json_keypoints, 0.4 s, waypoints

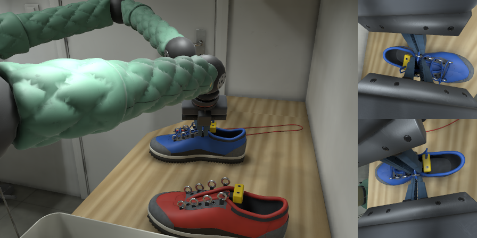R 804 171 106, -5 46 -89, 99 12 0, 4. L 798 207 115, 33 -26 -91, -94 -1 -34, 14. Base. Camera 862 -610 467, -15 91 -38, 99 15 -1
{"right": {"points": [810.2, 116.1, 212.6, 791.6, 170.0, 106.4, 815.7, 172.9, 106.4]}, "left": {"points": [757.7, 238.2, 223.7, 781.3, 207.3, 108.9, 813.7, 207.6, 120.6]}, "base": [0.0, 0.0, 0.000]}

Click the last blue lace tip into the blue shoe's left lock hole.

{"right": {"points": [806.0, 120.9, 221.6, 792.9, 160.2, 108.5, 813.2, 161.6, 108.5]}, "left": {"points": [779.8, 246.9, 246.1, 788.2, 212.3, 130.2, 821.8, 212.9, 137.6]}}
